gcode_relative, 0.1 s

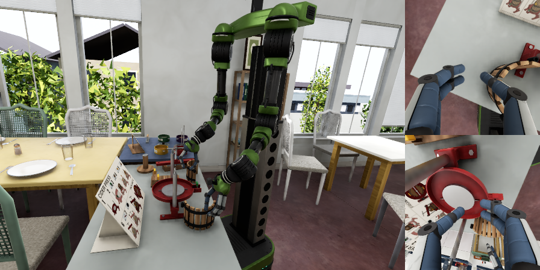R 405 -26 900, 33 24 -91, -90 36 -23, 28, tips 0 -23 145, 12 22 147, -12 22 147. L 485 332 868, 47 2 -88, -3 -100 -4, 28, tips 0 23 145, 12 -22 146, -12 -22 146. Base. Camera 900 920 1386, -51 -82 -27, -86 51 5

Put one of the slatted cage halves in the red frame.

T2 G91 G1 X-6.8 Y-12.9 Z0.2 A0.0 B0.0 C0.0 S28.4
